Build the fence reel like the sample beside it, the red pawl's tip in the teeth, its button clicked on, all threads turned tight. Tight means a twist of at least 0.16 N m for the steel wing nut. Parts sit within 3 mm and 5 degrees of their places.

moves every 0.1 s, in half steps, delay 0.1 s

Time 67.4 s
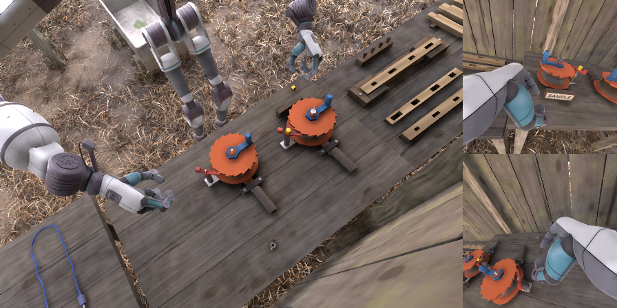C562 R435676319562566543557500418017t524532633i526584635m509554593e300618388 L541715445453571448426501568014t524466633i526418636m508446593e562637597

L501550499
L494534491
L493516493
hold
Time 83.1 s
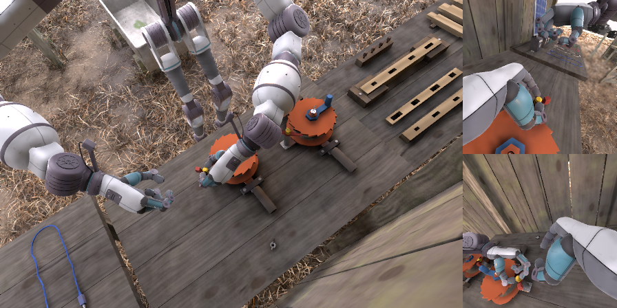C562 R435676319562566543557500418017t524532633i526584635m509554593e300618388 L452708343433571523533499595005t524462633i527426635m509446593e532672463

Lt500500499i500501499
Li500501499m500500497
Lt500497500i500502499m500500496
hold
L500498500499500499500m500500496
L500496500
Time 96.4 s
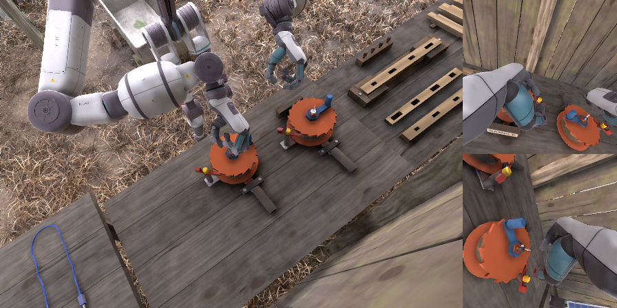C562 R474689352463578450583503444010t524536634i526579636m508554591e360646365 L518678401456565439419500559012t524465634i526420635m509446593e553679555

Rm500500501
Rm500500501
Ri500501500
Rt516508502i499512506m500500507
Rt543527499i497538511m498514539
Rt557549486i502578496m497567562
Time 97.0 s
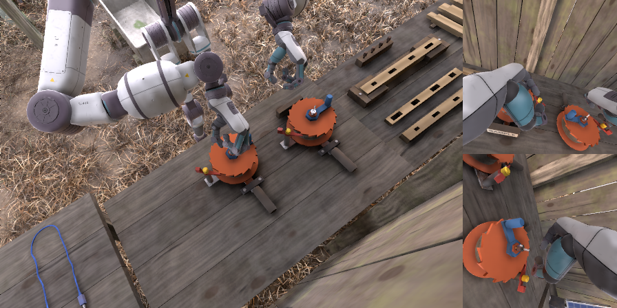C562 R474689352463578450583504444010t532540635i525586640m508554597e360646365 L518678401456565439419500559012t524465634i526420635m509446593e553679555

Rt545564468i508576484m498620535
Rt512566458i513556475m500620493
Rt491547468i511524483m501574470
Rt487526480i505505495m501516489
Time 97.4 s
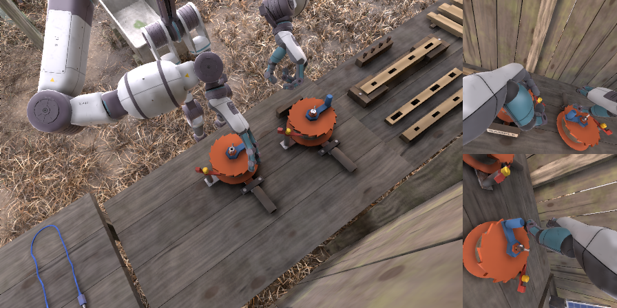C562 R474689352463578450583504444042t587612602i534672626m506676638e360646365 L518678401456565439419500559012t524465634i526420635m509446593e553679555

Rt494505498i498485513m500491507
Rt497483511i489451531m499445526
Rt488464518i488415532m500393502
Rt472449512i494403516m502387458
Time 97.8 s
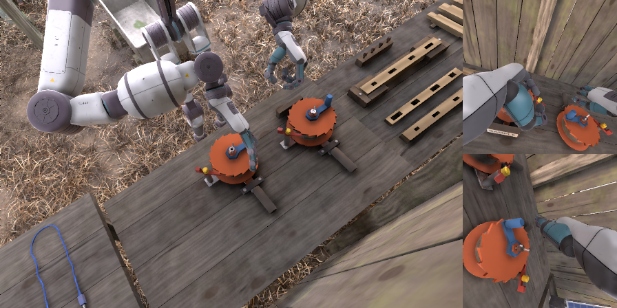C562 R474689352463578450583504444010t574618601i529645646m506651651e360646365 L518678401456565439419500559012t524465634i526420635m509446593e553679555

Rt461446497m503427444
Ri503464494
Rt483479493i500491498m501496488
Rt490494494i500497499m500499493
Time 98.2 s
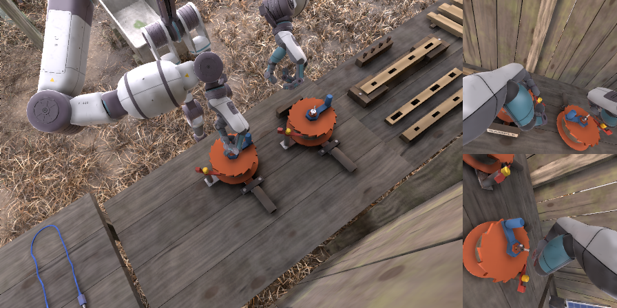C562 R474689352463578450583504444000t537558605i526562654m508555600e360646365 L517678401456565439419500559012t524465634i526420635m509446593e553679555

R500500500501500499500t496498498m500500494
R501500499507500490500t498498499i500501500
R503500500514498480500t498499499i500498500
R504500501522498471500
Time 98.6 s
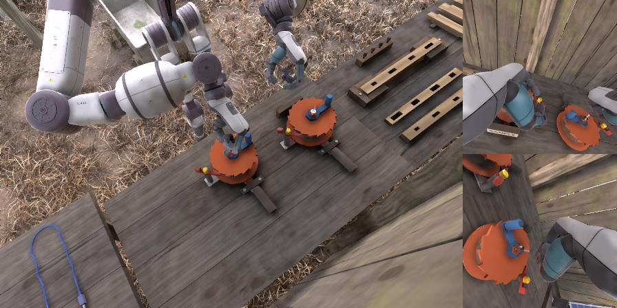C562 R474689352467582453583502445000t531555601i526561654m508554593e359646365 L518678401456565439419500559012t524465634i526420635m509446593e553679555

R506502500526496464500i501497499
R506502500529496461500i500499500e426486518
R506502500532496458500
R506504500530496457500
